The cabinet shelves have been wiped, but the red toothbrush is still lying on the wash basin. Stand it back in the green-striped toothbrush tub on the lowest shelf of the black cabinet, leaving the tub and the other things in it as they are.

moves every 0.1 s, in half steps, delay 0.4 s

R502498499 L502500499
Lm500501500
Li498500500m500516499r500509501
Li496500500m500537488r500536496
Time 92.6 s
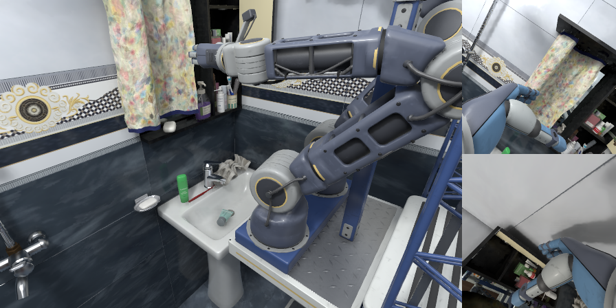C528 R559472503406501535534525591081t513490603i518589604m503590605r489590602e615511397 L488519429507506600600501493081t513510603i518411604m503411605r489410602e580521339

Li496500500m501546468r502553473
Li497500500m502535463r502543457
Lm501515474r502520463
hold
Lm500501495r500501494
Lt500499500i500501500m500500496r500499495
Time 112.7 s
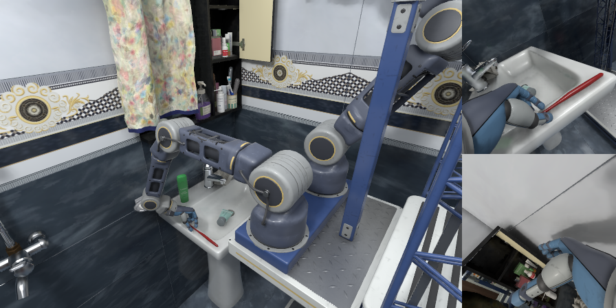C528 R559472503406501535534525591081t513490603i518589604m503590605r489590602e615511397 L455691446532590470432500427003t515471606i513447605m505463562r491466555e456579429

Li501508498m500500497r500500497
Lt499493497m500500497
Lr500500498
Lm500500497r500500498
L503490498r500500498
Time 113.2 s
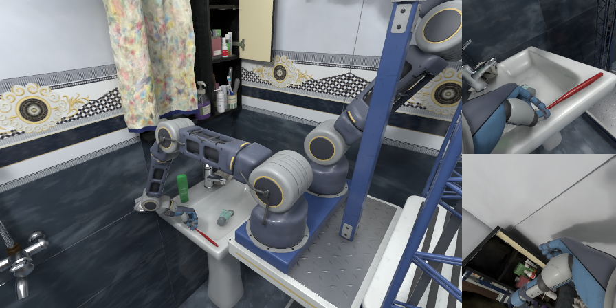C528 R559472503406501535534525591081t513490603i518589604m503590605r489590602e615511397 L455692446532590470432500427000t515464604i514450604m505463560r491466554e456580429

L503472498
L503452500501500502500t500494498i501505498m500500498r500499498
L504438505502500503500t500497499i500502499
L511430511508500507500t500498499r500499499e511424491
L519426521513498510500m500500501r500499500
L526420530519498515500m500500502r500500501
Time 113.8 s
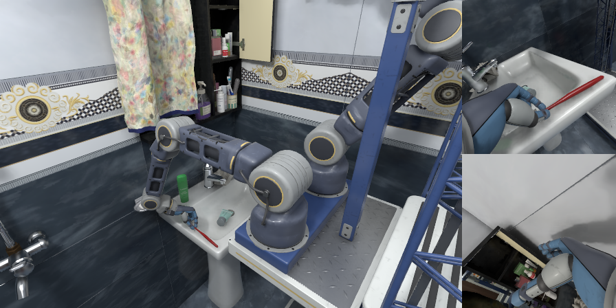C528 R559472504406501535534526591081t513490603i518589604m503590605r489590602e615511397 L455689446532590470432500427000t514464604i513451605m506463556r491466550e456577429

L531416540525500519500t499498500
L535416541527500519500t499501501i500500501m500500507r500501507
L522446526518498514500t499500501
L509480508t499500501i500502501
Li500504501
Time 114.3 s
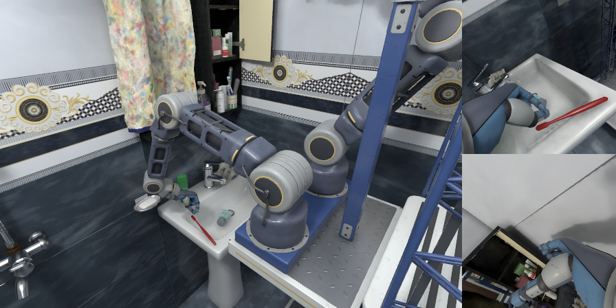C528 R559472503406501535534525591081t513490603i518589604m503590605r489590602e615511397 L459671451525595479432502426000t514463603i513452604m506463555r491465549e460556427

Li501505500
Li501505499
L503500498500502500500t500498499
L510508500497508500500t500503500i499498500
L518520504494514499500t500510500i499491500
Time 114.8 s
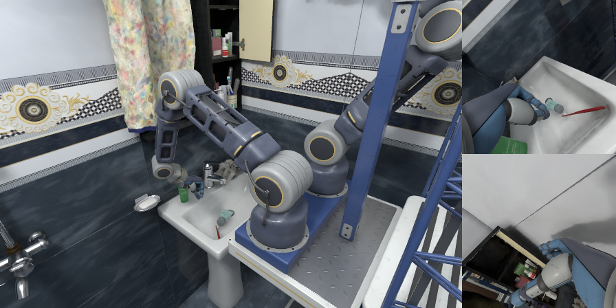C528 R559472504406501535534526591081t513490603i518589604m503590605r489590602e615511398 L463660457515599492433504426000t513463605i513452606m506463562r491466556e465543424

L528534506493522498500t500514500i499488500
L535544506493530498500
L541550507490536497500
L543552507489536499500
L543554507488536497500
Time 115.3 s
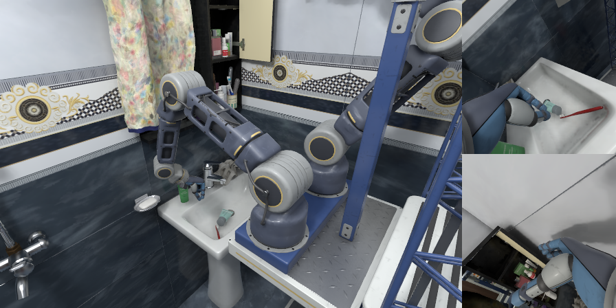C528 R559472503406501535534526591081t513490603i518589604m503590605r489590602e615511398 L465662457515598489429503430000t513467605i513452606m506463562r491466556e466545426

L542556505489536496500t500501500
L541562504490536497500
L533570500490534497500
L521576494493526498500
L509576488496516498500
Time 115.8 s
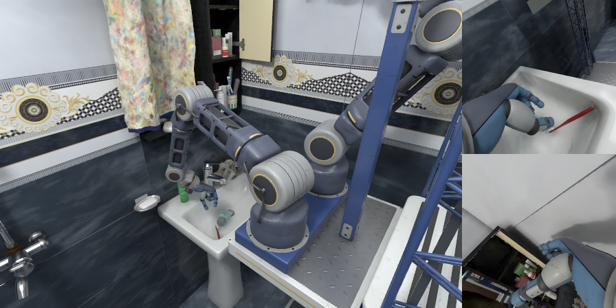C528 R559472504406501535534526591081t513490603i518589604m503590605r489590602e615511398 L474676459512596476411500455013t513479605i513442606m506463562r491466556e471559439

L498568484e509568511
L494558482e501556504
L496544485
L499534488501500502500
L500526490
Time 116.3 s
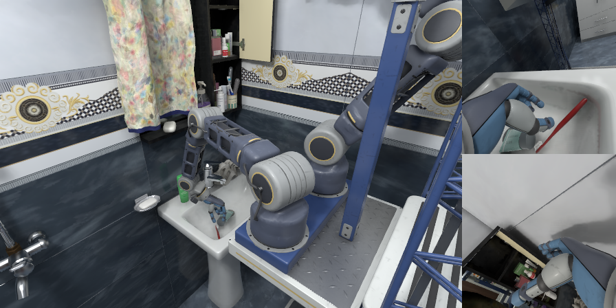C528 R559472504406501535534526591081t513490603i518589604m503590605r489590602e615511398 L481695458507594466402500480014t513479605i513442606m506463562r491466556e477579449

L501520489
L501508494500500500500
L502500499
hold
hold
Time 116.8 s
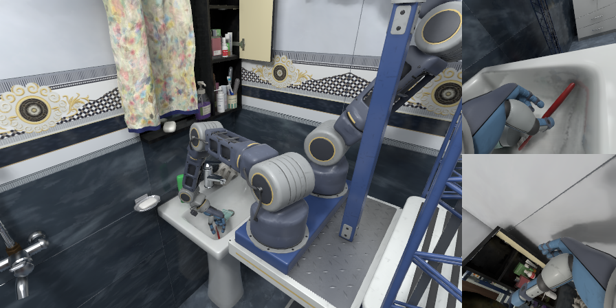C528 R559472504406501535534526591081t513490603i518589604m503590605r489590602e615511398 L480707455507594466402500481014t513479605i513442606m506463562r491466556e477590449

L500500497t500494500i500507500
L499504496
Lt500494500i501508500
Lt500495500i501508500
Lt500495500i501508500
Lt500495500i501507499
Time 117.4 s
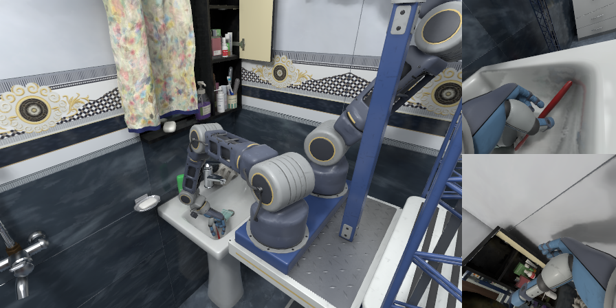C528 R559472504406501535534526591081t513490603i518589604m503590605r489590602e615511398 L480708454507594466402500481012t513478605i513444606m506463562r491466556e476592449

Lt500497500i500504499
Lt500495498i501507498r500500499
Lt501490496i502511496m500500497r500500497
Lt501489496i502512496
Lt501488496
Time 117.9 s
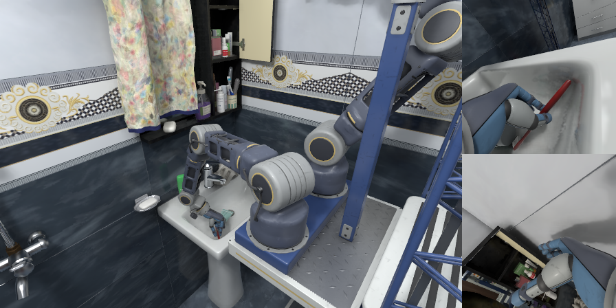C528 R559472504406501535534526591081t513490603i518589604m503590605r489590602e615511398 L480709454507594466402500481000t513471605i514454606m506463562r491466556e476592448

Li502511496m500500497r500500498
Lr500500498
L502496499m500500497r500500498
L499480498501496502500
L496464498505490504500m500500498r500500498
